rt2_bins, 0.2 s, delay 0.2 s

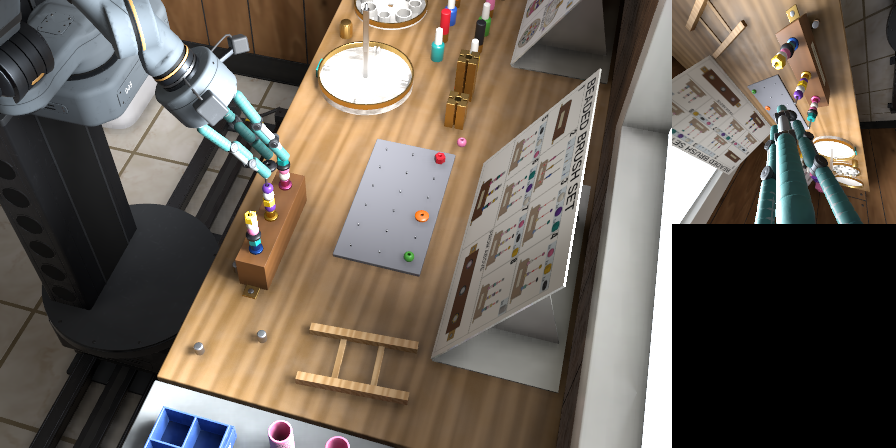R 476 -168 204, 52 14 -85, -82 -22 -53, 28. Base. Camera 838 -956 1122, -19 59 -78, 96 29 -2

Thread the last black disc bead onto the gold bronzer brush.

0 128 128 127 128 128 128 205 128 128 128
